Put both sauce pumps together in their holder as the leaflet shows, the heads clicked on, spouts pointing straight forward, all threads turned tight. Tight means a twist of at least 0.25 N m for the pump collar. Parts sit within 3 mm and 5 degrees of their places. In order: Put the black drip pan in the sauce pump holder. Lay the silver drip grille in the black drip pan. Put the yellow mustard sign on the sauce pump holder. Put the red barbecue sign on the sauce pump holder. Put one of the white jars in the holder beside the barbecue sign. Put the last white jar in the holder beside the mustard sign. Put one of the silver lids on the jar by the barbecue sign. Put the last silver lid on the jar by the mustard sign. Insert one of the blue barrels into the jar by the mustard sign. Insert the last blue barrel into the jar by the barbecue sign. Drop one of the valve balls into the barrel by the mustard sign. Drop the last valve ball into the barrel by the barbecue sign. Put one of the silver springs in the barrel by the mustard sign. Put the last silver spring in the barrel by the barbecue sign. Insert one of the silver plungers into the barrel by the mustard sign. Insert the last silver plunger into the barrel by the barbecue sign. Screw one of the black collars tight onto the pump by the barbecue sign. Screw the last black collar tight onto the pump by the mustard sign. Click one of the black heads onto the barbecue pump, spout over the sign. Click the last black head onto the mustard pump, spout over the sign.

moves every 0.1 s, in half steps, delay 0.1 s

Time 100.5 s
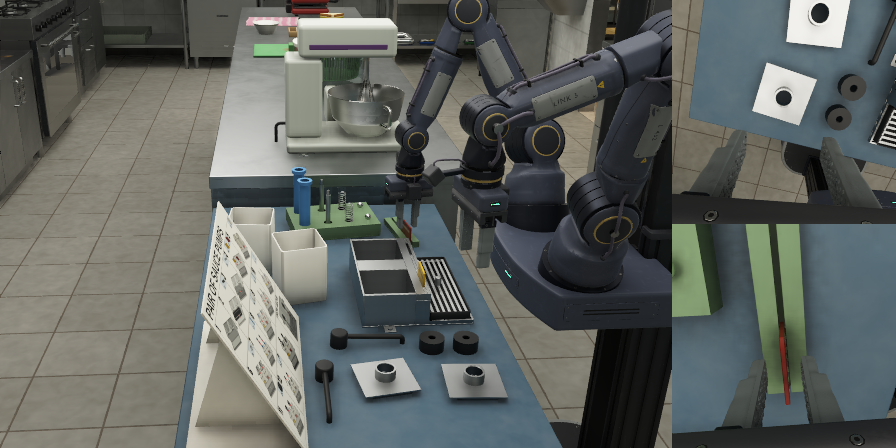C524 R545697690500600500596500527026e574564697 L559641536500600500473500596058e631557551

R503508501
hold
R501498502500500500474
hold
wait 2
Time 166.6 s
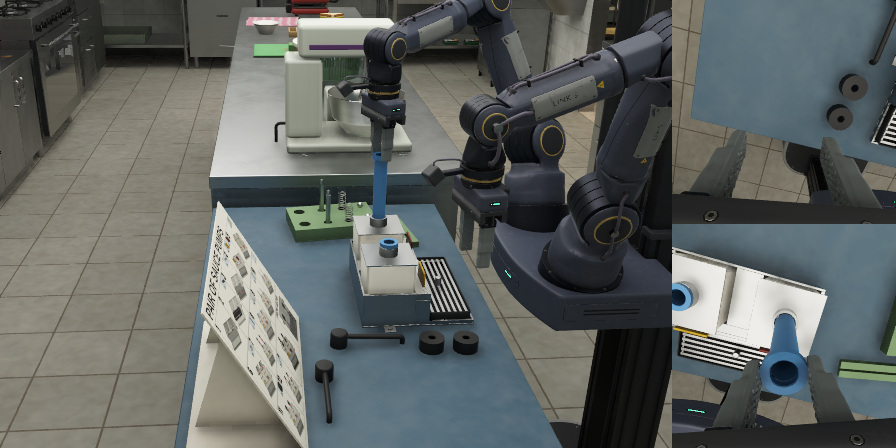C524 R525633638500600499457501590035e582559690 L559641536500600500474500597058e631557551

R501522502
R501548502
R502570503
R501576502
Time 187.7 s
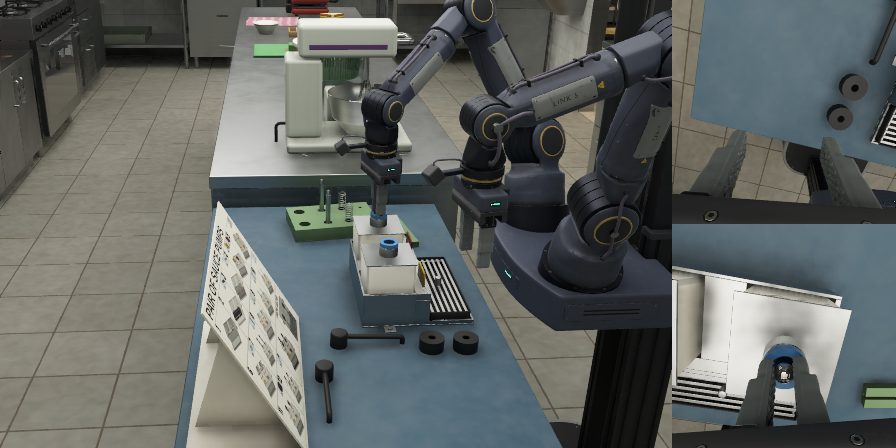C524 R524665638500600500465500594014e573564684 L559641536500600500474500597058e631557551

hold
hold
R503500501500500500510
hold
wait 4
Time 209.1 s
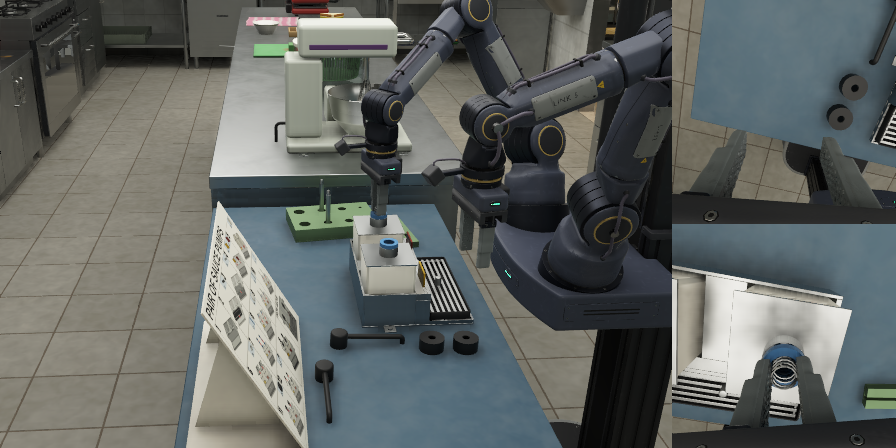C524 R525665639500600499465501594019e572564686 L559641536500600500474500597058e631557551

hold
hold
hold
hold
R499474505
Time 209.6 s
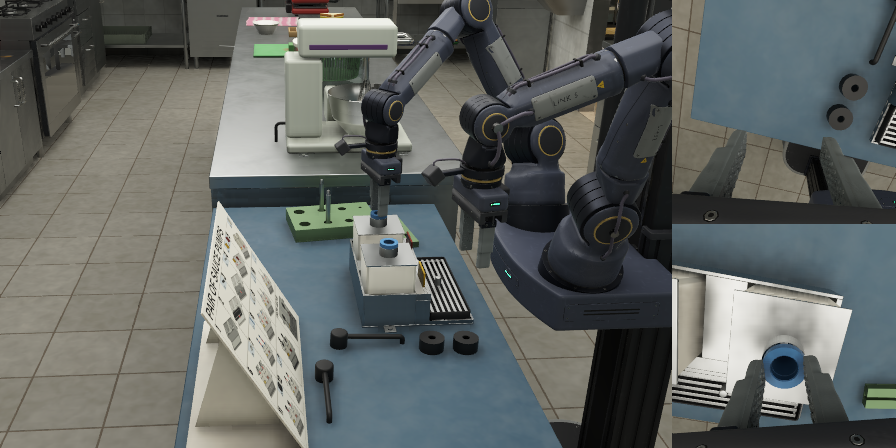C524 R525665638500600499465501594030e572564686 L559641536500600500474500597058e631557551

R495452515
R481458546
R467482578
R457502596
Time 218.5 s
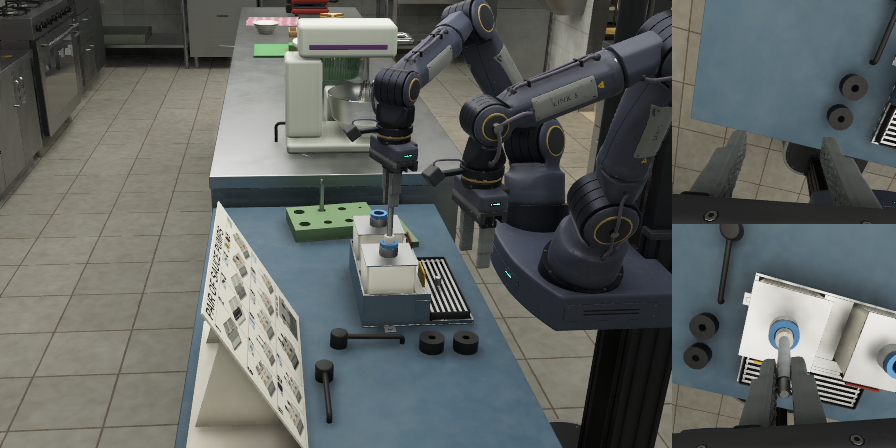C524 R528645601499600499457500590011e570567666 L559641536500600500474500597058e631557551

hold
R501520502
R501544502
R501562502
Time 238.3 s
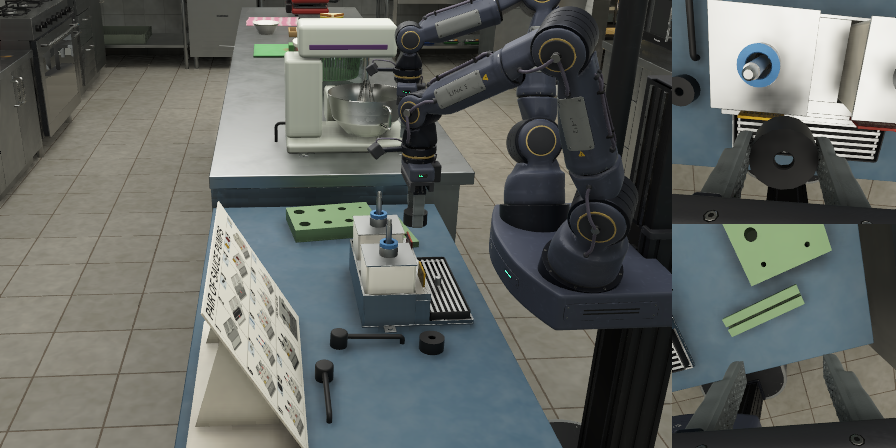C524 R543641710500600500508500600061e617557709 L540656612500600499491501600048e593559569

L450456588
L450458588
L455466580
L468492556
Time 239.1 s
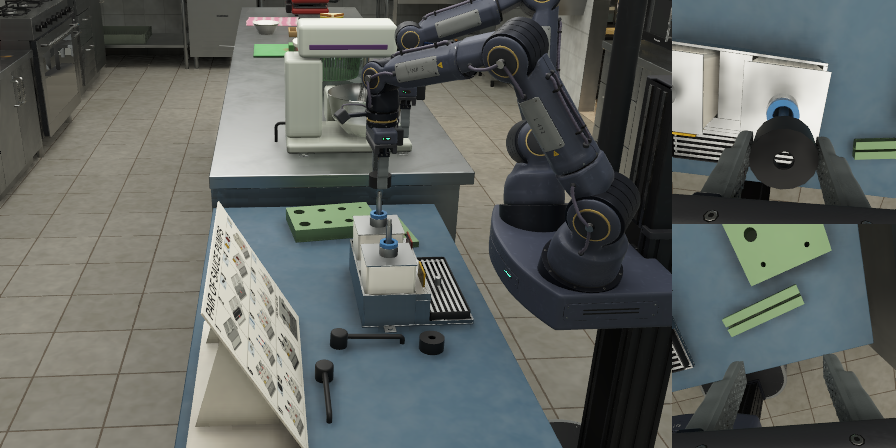C524 R543641710500600500508500600061e617557709 L524648639500600499479501598048e579566589

L503498498500384500500
L503498498500386500500
L501498497500386500500e513496522
L502498499500384500500
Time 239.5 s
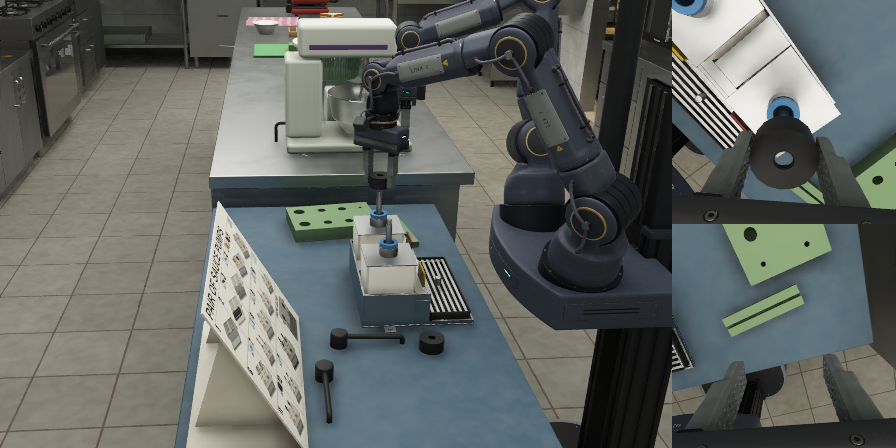C524 R543641711500600500508500600061e617557709 L525648639501600499415501552048e583564594

L503498498498386501500
L503498498499386503500
L503498498499384503500
L501500497500384500500
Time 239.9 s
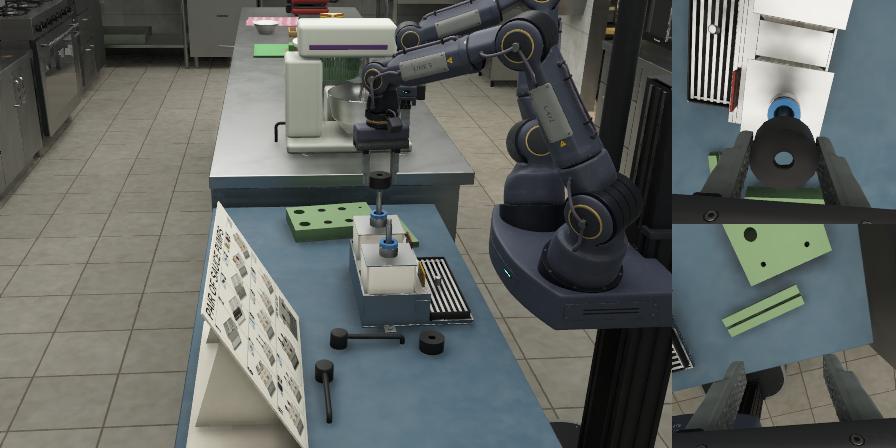C524 R543641711500600500508500600061e617556709 L525648639500600499404500473048e587563599

L502500499500390500500e524504548
L502498499501432502500
hold
L502498496500496500500
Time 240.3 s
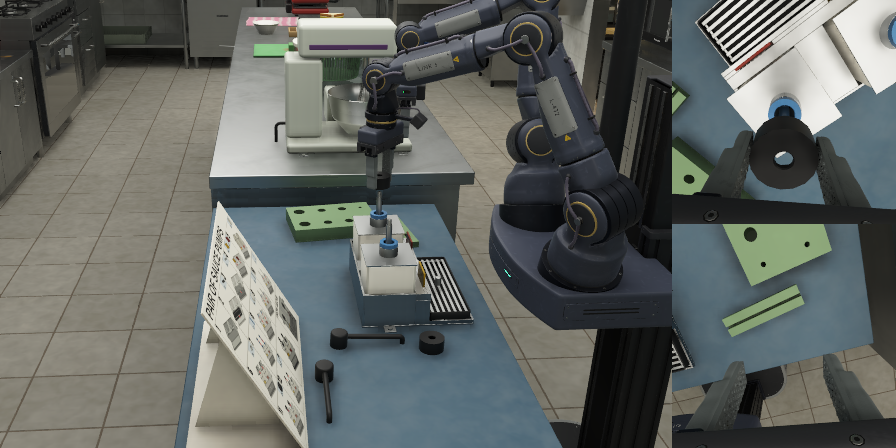C524 R543641711500600500508500600061e617556709 L525648639500600500445500417048e591563607

hold
hold
hold
hold
L502498496
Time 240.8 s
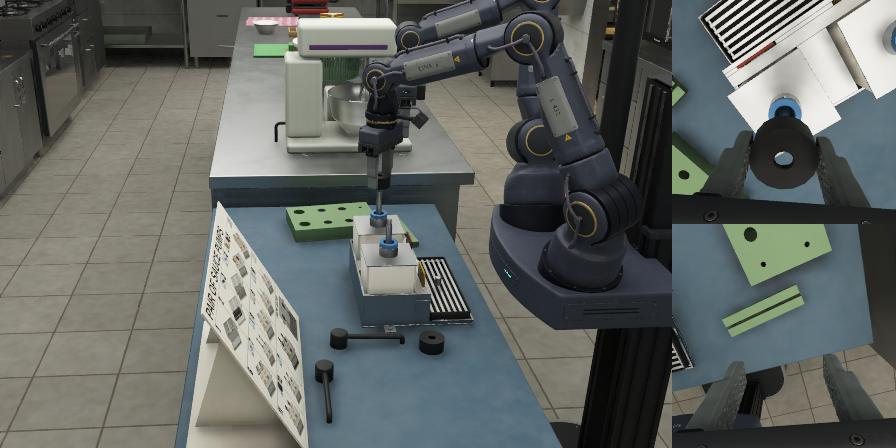C524 R543641710500600500508500600061e617556709 L525648639500600500446500416048e591563607

hold
L502498496
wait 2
L503512498e506504518
L505526497e507508528
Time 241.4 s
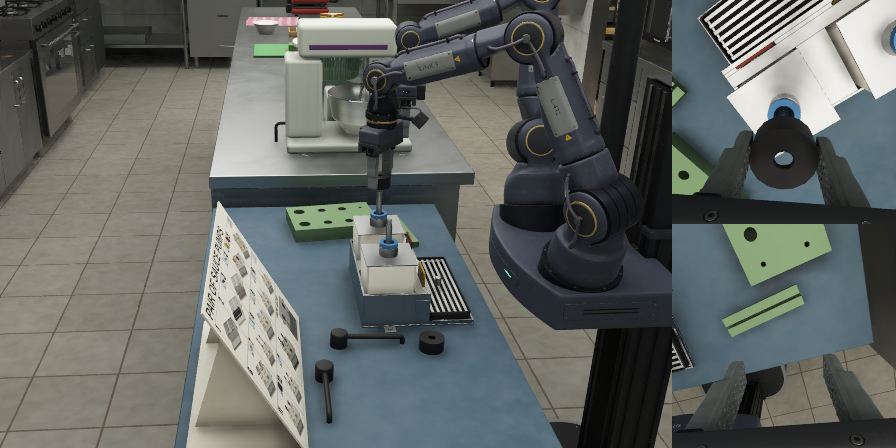C524 R543641710500600500508500600061e617556709 L525648639500600500446500416048e591563607

L505538497e506512534
L503540498503500501500e502514534
L502540499e502516534
L502536499e501516532
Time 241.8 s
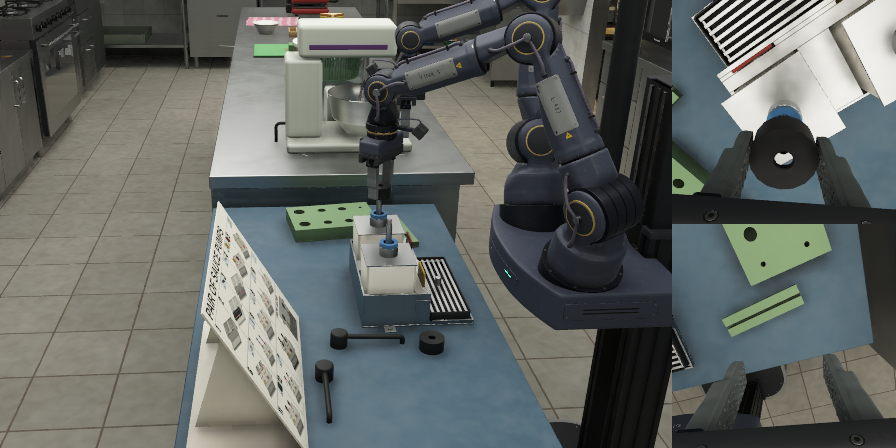C524 R543641711500600500508500600061e617556709 L525655638501600500446500416048e592565613

L502526499
L503516498
L503508498
hold
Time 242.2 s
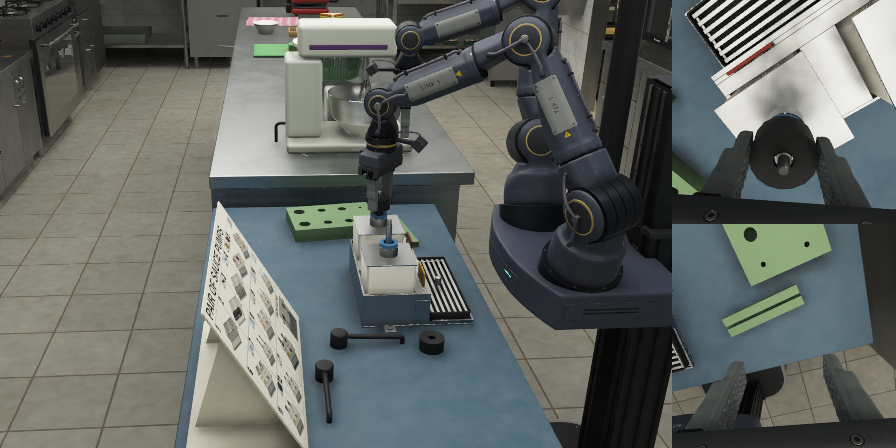C524 R543641711500600500508500600061e617556709 L525661639500600501446501416048e592568618

hold
L501498497
L501500497
L502508499
L503520498
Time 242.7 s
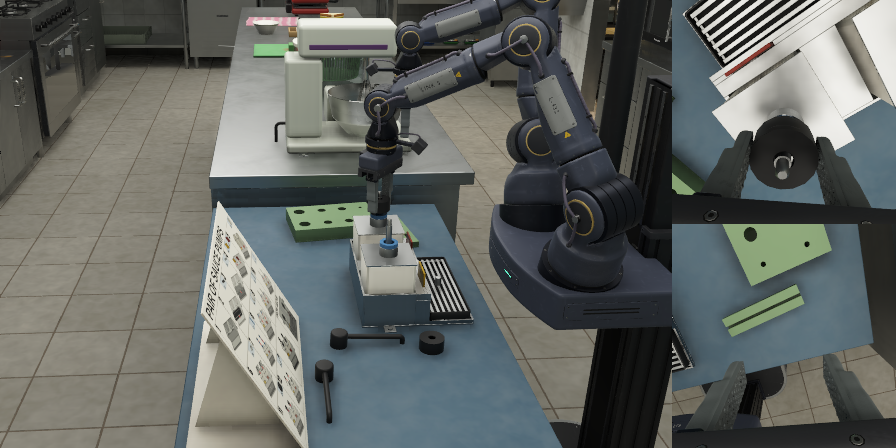C524 R543641710500600500508500600061e617556709 L525662639500600501446501416048e592568618

L503526498
L502524496
L502514499
L502504499
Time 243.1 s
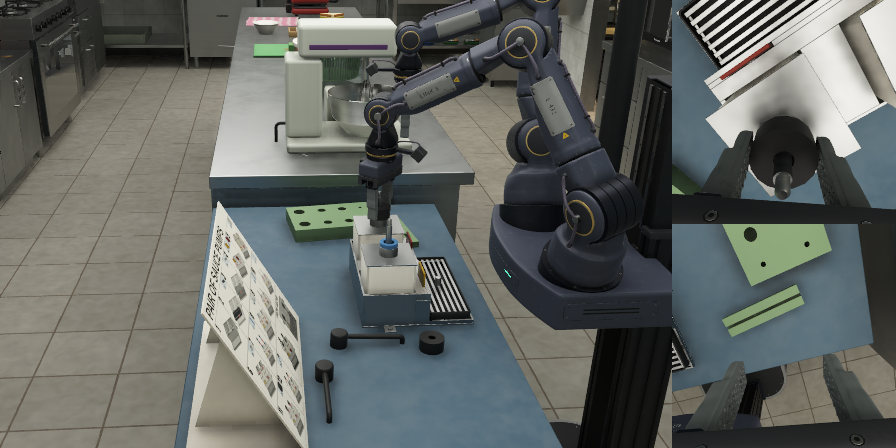C524 R543641710500600500508500600061e617556709 L525667638500600501446501416048e590569619

hold
hold
L501504497500544500500
L501504497500592500500
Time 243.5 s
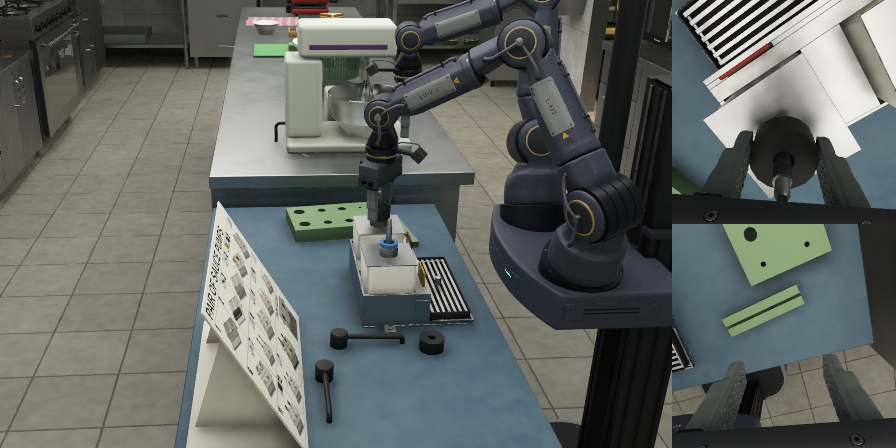C524 R543641711500600500508500600061e617556709 L525667639500600500444500417048e590569619

L501504497500616500500
L502504499500618500500
L502504499500618500500
L502504499500616500500
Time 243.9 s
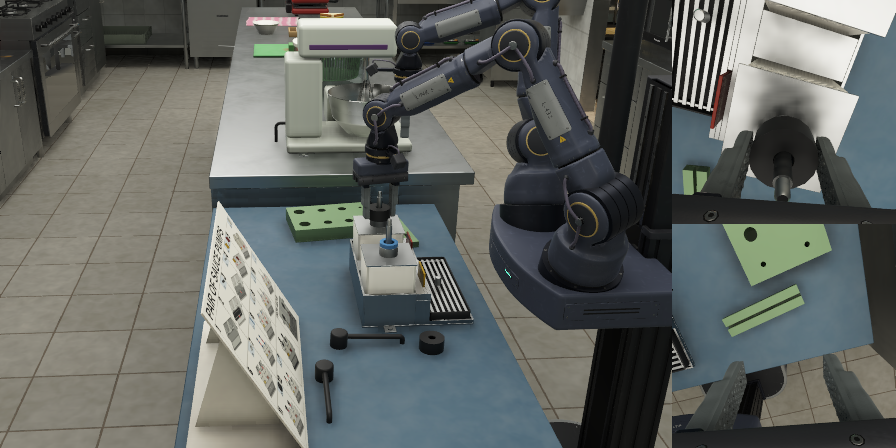C524 R543641710500600500508500600061e617556709 L525667638500600500402500482048e587568612

L502504499500616500500
L503504498501618502500
L503504498501616502500
L503504498500618500500
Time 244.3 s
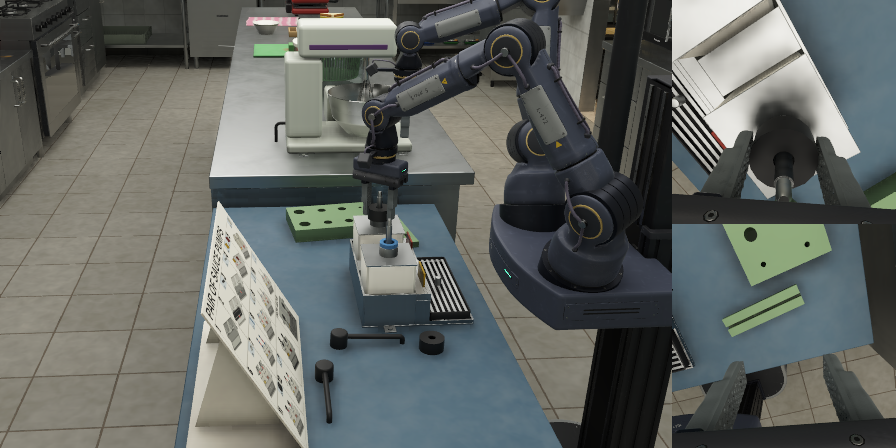C524 R543641710500600500508500600061e617556709 L525667638500600500420500560048e582567604

L503504498500620500500
L503504498501620502500
L503504498501618502500
L503504498500618500500
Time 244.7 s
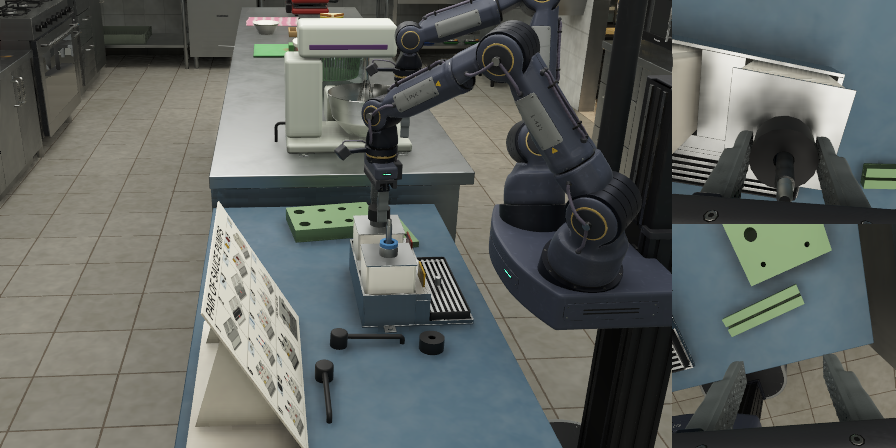C524 R543641711500600500508500600061e617556709 L525667639500600500490500599048e578568597

L502502496500618500500
L502502496500616500500
L502502496500616500500
L501502497500618500500
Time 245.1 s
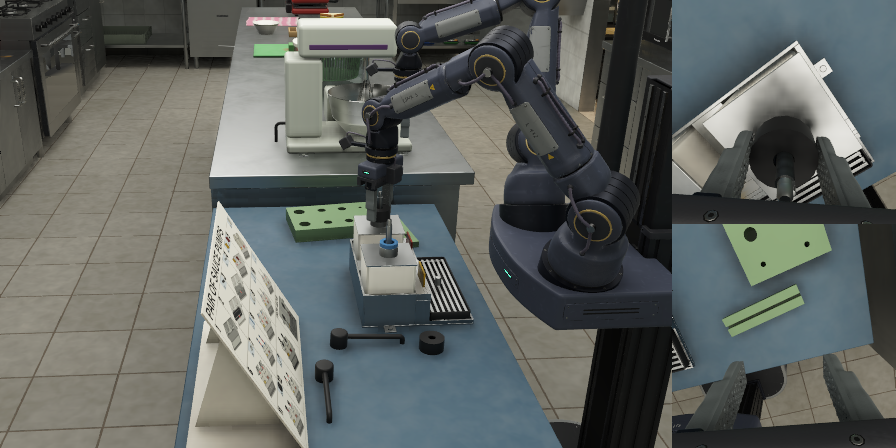C524 R543641710500600500508500600061e617556709 L525667639500600500567500574048e574570591

L501502497500618500500
L501502497500618500500
L501502497500618500500
L501502497500616500500
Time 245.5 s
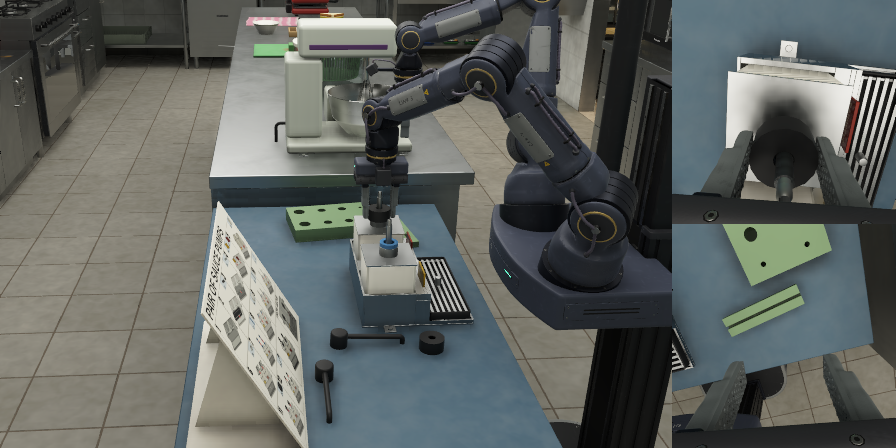C524 R543641710500600500508500600061e617556709 L525667639500600500599500490048e568574583

L501502497500616500500
L501502497500616500500
L501502497500616500500
L501502497500616500500
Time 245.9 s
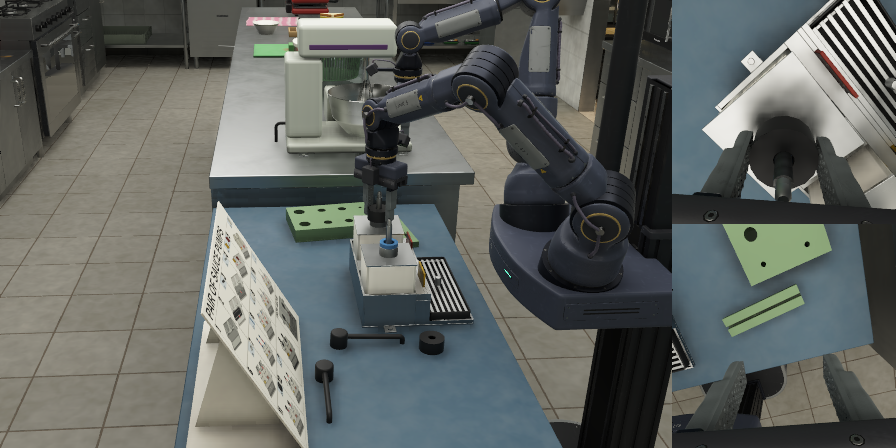C524 R543641710500600500508500600061e617556709 L525667639500600500568500426048e565576579

L501502497500616500500
L502502499500616500500
L502502499500618500500
L502502499500616500500
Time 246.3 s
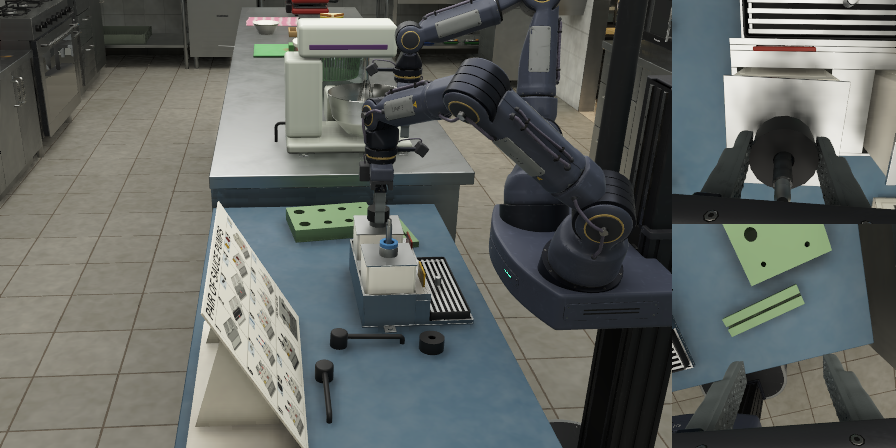C524 R543641710500600500508500600061e617556709 L525667638500600500492500400048e561581575

L502502499500616500500
L502502499500610500500
L502502499500572500500
hold
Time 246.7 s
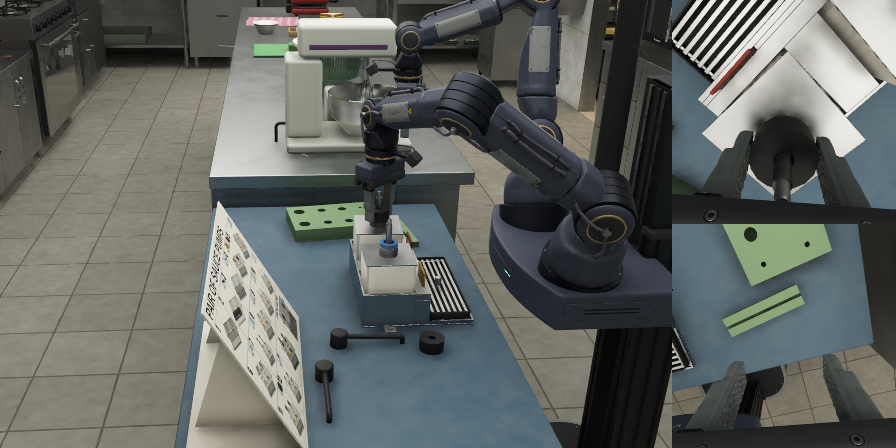C524 R543641710500600500508500600061e617556709 L525667638500600500424500435048e558586571

hold
L502500499500500500500
hold
L502502499500500500510
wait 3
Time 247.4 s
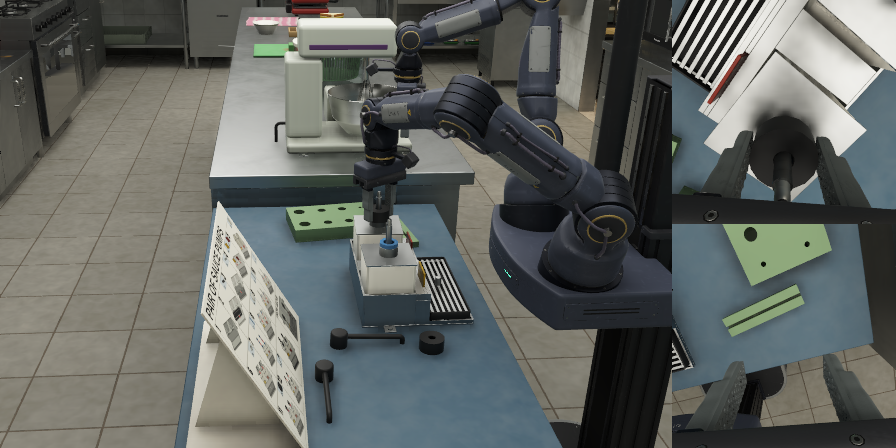C524 R543641710500600500508500600061e617556709 L525667638500600500421500439048e557587570

hold
L502498499
L502496499500492500500
L502498499500456500500
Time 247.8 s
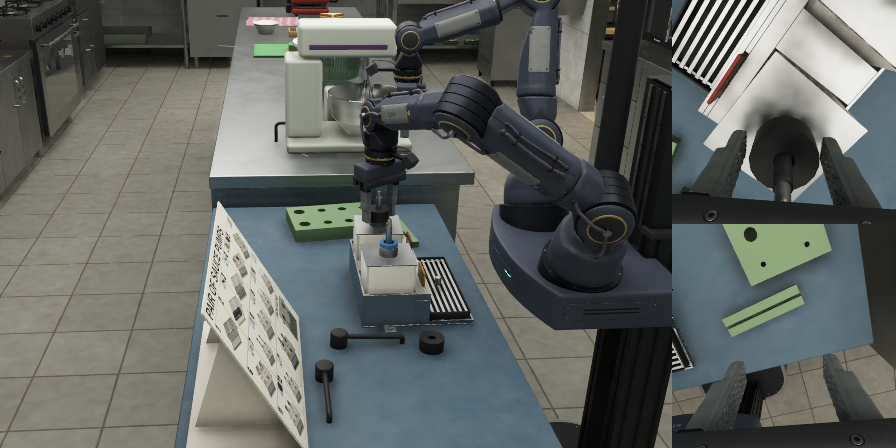C524 R543641710500600500508500600061e617556709 L525668639500600500421500439058e557587571

L502498499500416500500
L503498498500394500500
L502498499500392500500e514482512
L502498499500390500500
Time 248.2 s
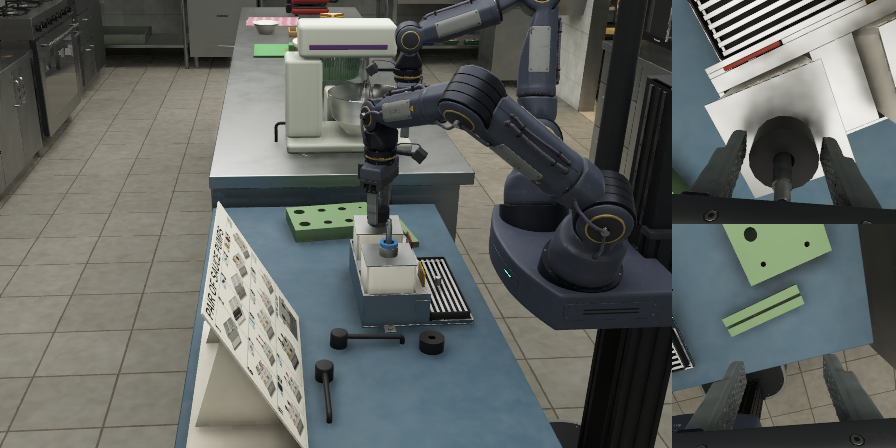C524 R543641710500600500508500600061e617556709 L525668638501600500467500405058e559584573

L502498499500388500500
L502498499500390500500
L502500499500390500500
L502500499500392500500
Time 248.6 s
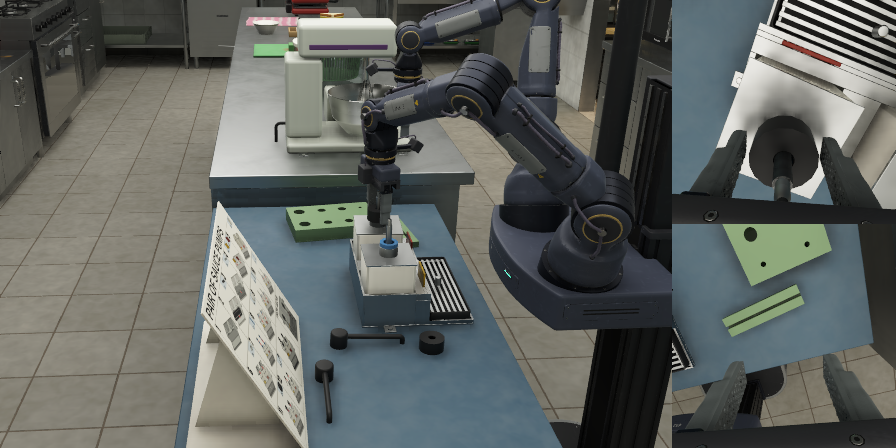C524 R543641710500600500508500600061e617557709 L524668639500600501545500411058e563579576

L503498498500388500500
L503498498500388500500
L503498498500390500500
L502498499500392500500
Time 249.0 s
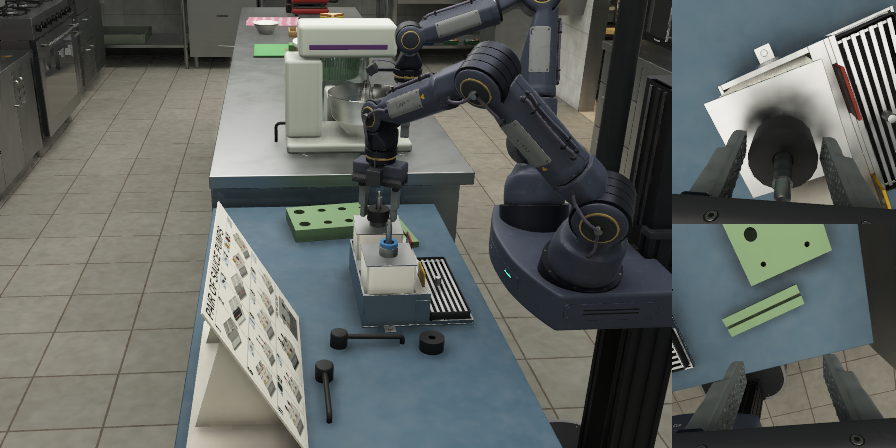C524 R543641710500600500508500600061e617557709 L525668639500600501595500469058e567575581

L501498497500388500500
L502498499500390500500
L502498499500390500500
L502498499500392500500
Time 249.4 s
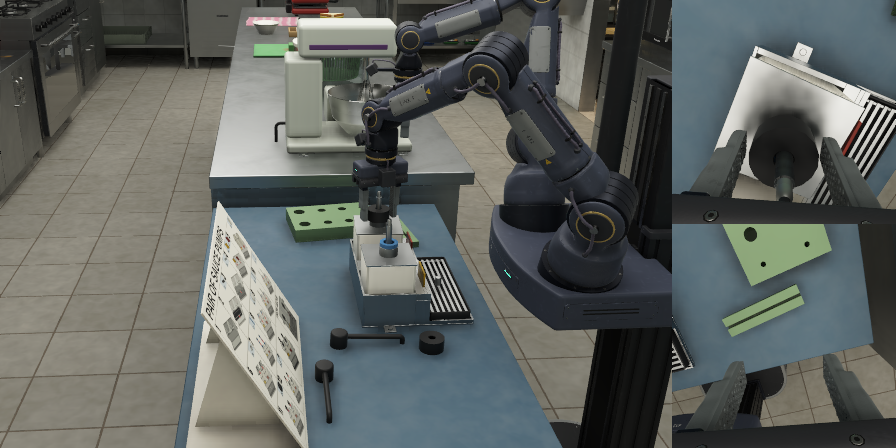C524 R543641710500600500508500600061e617557709 L525668639499600500589500546058e571572587

L501500497500392500500
L502500499500392500500
L503498498502390499500
L503498498502390499500
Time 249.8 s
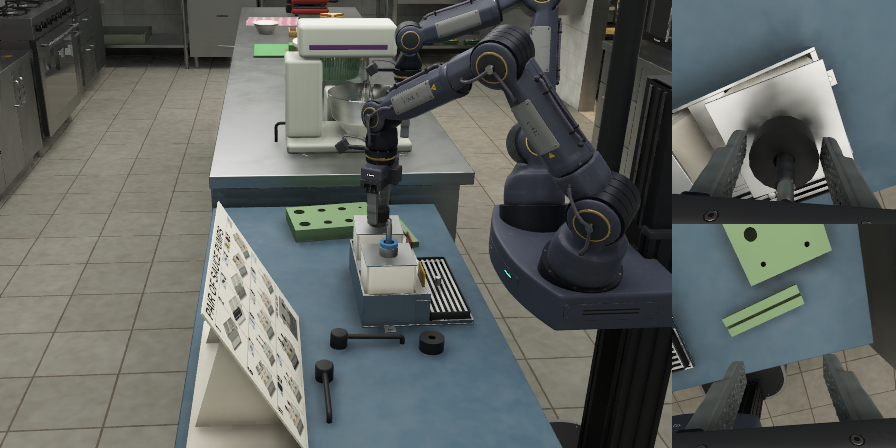C524 R543641710500600500508500600061e617557709 L524668639500600500531500595058e575570593

L503498498500390500500
L502500499500390500500
L502498499500390500500
L501498497500390500500
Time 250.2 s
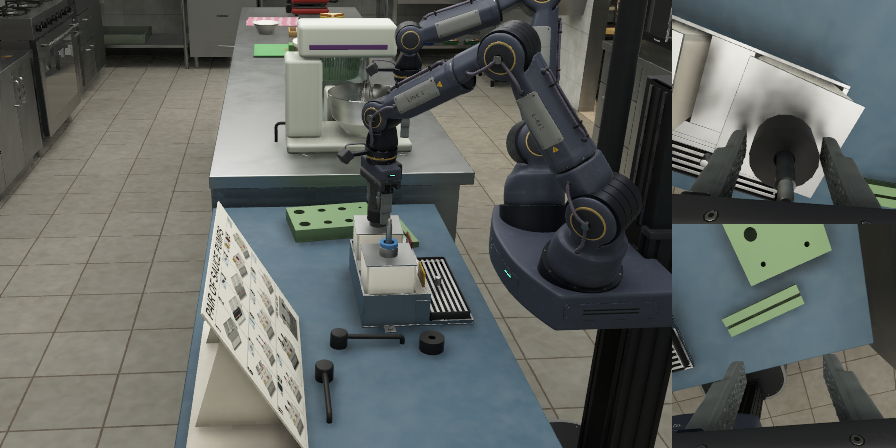C524 R543641711500600500508500600061e617557709 L525668639500600500453500589058e579568599

L502498499500392500500
L502498499500388500500
L503498498500390500500
L503500498500390500500
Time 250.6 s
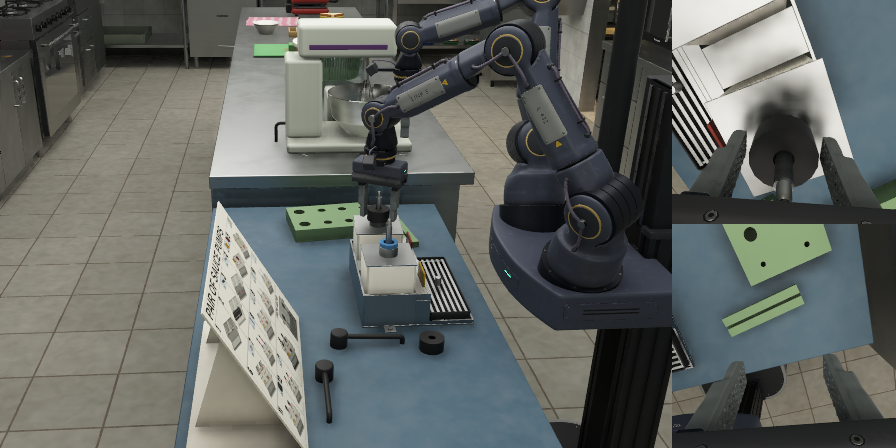C524 R543641710500600500508500600061e617557709 L524668639500600500405500530058e583568606

L503500498500390500500
L502500499500388500500
L501498497500390500500
L501498497500390500500
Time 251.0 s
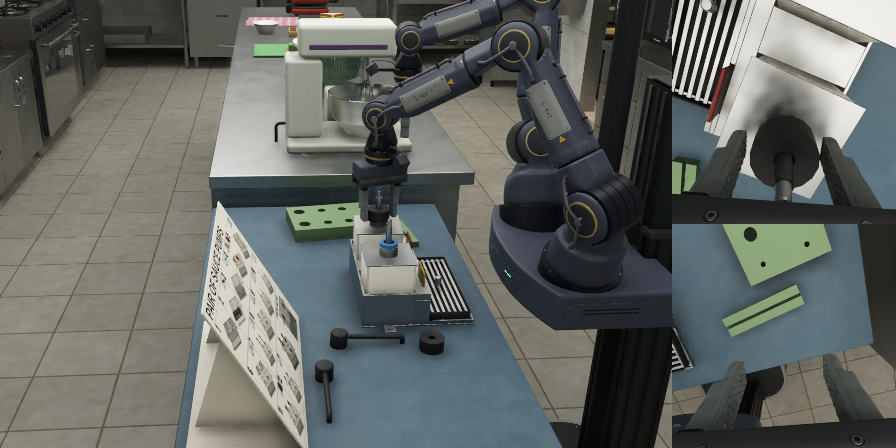C524 R543641711500600500508500600061e617557709 L525668639500600500412501453058e587569614

L503498498500398500500e523514547
L502498499500434500500
L502498499500476500500
hold
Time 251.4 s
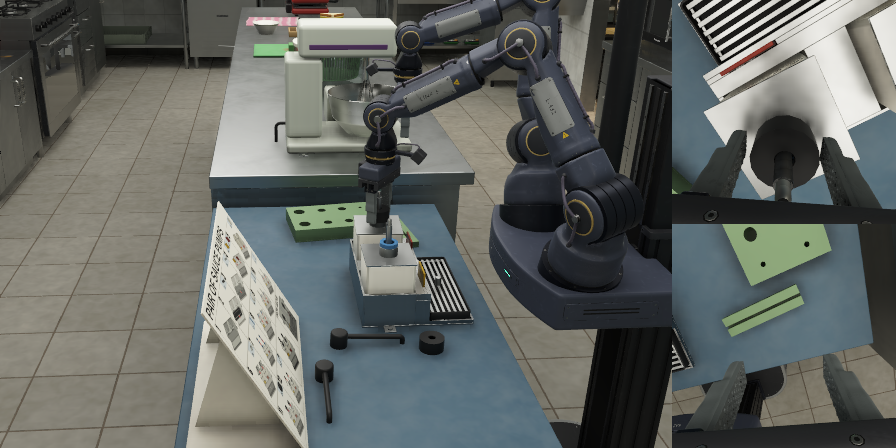C524 R543641711500600500508500600061e617557709 L525668639501600500452501412058e591571622

hold
L503500498500502500476
hold
hold
hold
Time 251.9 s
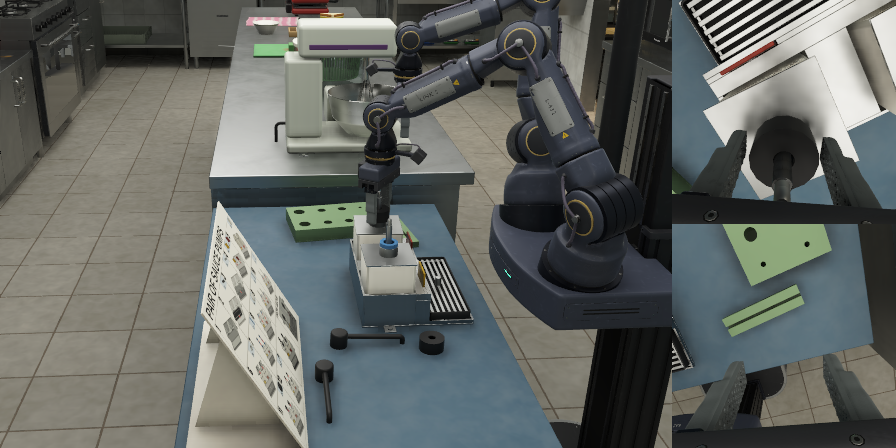C524 R543641710500600500508500600061e617557709 L525668639501600500452501412058e591571622

L502498499
hold
L502498499501506502500
L502498499501542502500
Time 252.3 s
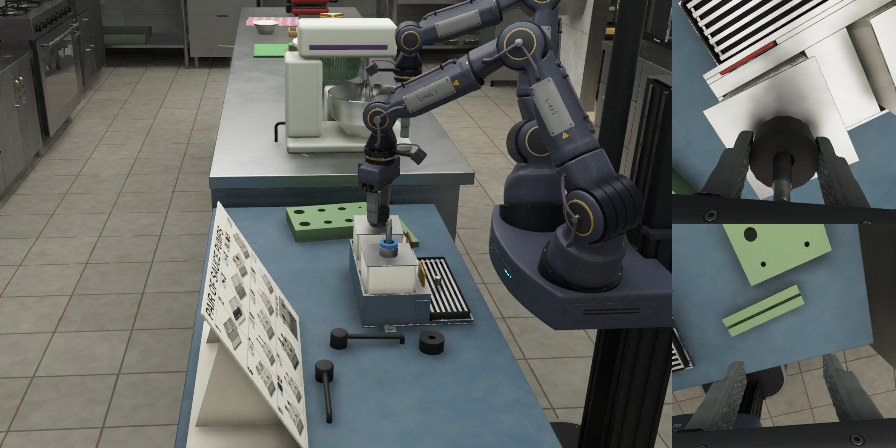C524 R543641710500600500508500600061e617557709 L525668638501600500452501412048e591571622

L502498499500584500500
L501498497501606502500
L502498499501610502500
L502498499501608502500
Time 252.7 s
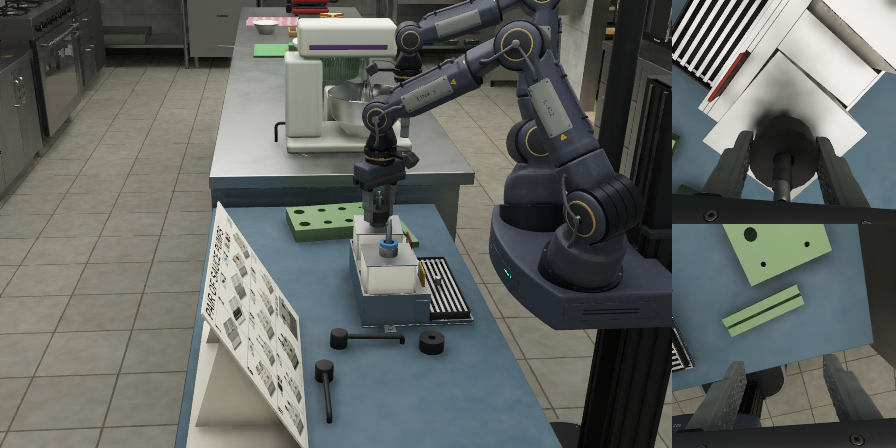C524 R543641710500600500508500600061e617557709 L525668638501600500416501445048e588569617

L502498499501608502500
L502498499501608502500
L502500499503610501500
L502500499502608499500
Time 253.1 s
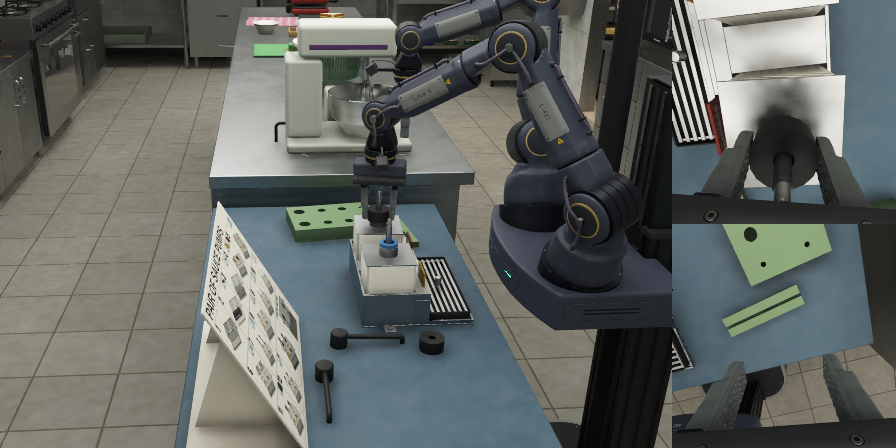C524 R543641710500600500508500600061e617557709 L525668638500600500402500520048e585568609

L502500499500610500500
L502498499503610501500
L502498499503608501500
L503500498503610501500
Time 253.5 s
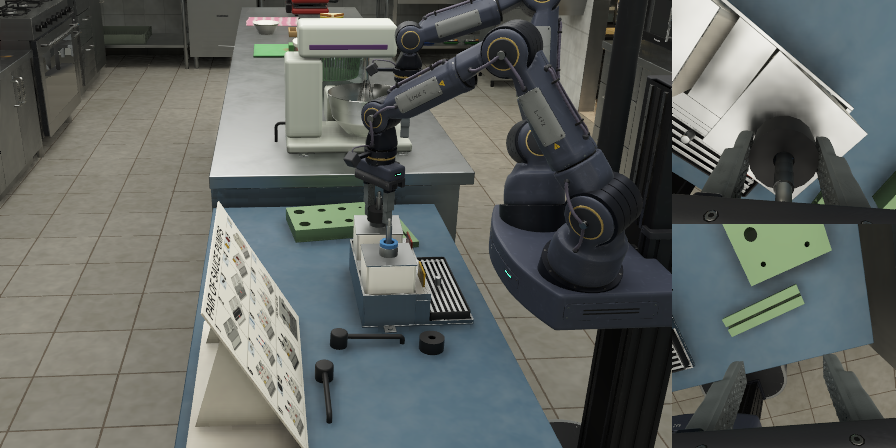C524 R543641710500600500508500600061e617557709 L524668638500600499444500583048e580568602

L503500498500610500500
L503500498500610500500
L502500499502610499500
L502500499502610499500
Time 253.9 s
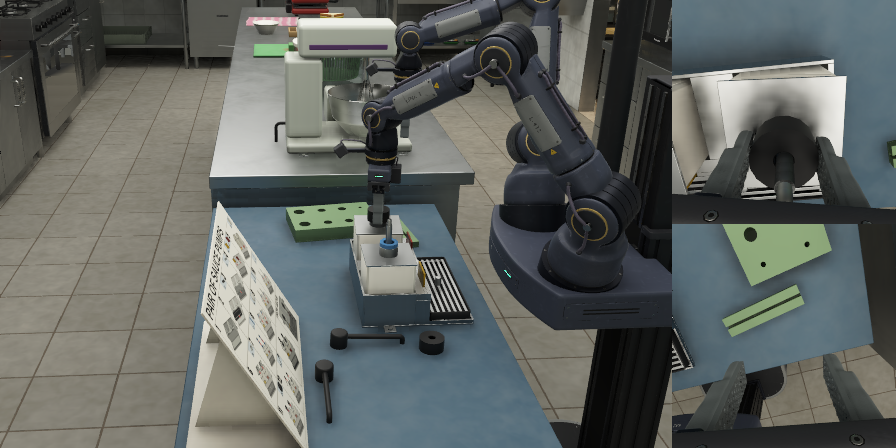C524 R543641711500600500508500600061e617557709 L524668639499600499519501598048e576569595

L503500498502610499500
L503500498502610499500
L503500498500610500500
L503500498500612500500
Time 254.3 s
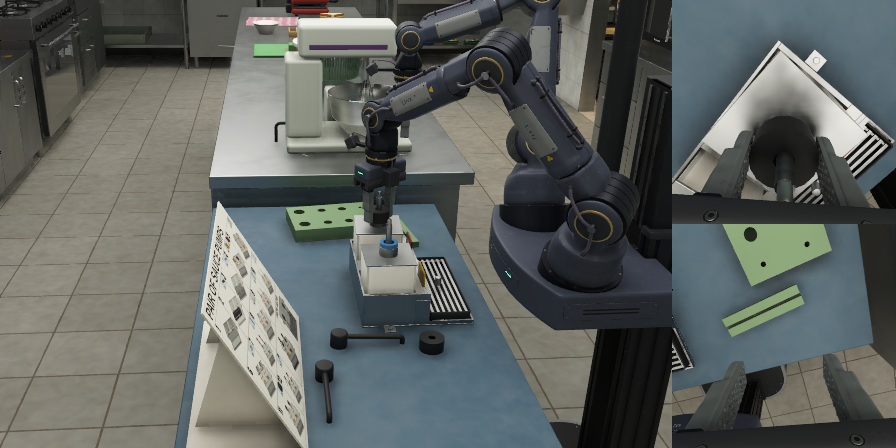C524 R543641711500600500508500600061e617557709 L524668639499600500583500556048e572571589

L503500498500610500500
L502500499500610500500
L502500499500612500500
L502500499500610500500
